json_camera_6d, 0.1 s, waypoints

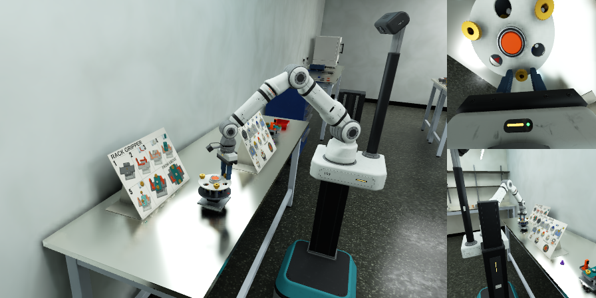R 11 121 1466, -5 93 37, -48 -34 81, 38. Base. Camera 763, 4 -93 -36
{"arm": {"position": [0.011, 0.121, 1.466], "rotation": [-0.878, 0.138, -0.458, -0.476, -0.343, 0.810], "gripper": 0.038}, "base": [0.000, 0.000, 0.000]}

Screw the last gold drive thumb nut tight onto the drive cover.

{"arm": {"position": [0.012, 0.109, 1.461], "rotation": [-0.876, 0.140, -0.462, -0.481, -0.343, 0.807], "gripper": 0.038}, "base": [0.000, 0.000, 0.000]}
